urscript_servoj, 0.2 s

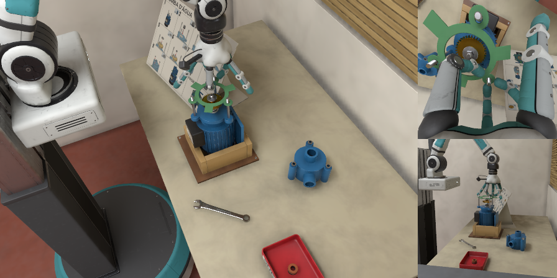R joints 7 18 124 0 39 -64, 477 -49 254, -2 0 -100, 53 85 -1, 25, tips 0 -21 133, 103 -34 138, 13 17 133, -12 16 133, -105 -34 136. Torso joints 750. Base. Camera 230 -786 973, 17 60 -78, 93 -37 -8
servoj([0.1172, 0.3112, 2.1668, -0.0063, 0.6865, -1.1251])
rq_move(214)
set_thumb([0.000, -0.021, 0.133])
set_index([0.103, -0.034, 0.138])
set_middle([0.013, 0.017, 0.133])
set_ring([-0.012, 0.016, 0.133])
set_little([-0.105, -0.034, 0.136])
set_torso([0.750])
set_base([0.000, 0.000, 0.0000])

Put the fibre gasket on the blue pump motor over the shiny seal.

servoj([0.1175, 0.3218, 2.1681, -0.0069, 0.6743, -1.1250])
rq_move(238)
set_thumb([0.000, -0.018, 0.130])
set_index([0.104, -0.034, 0.137])
set_middle([0.011, 0.014, 0.131])
set_ring([-0.011, 0.016, 0.132])
set_little([-0.102, -0.033, 0.138])
set_base([0.000, 0.000, 0.0001])
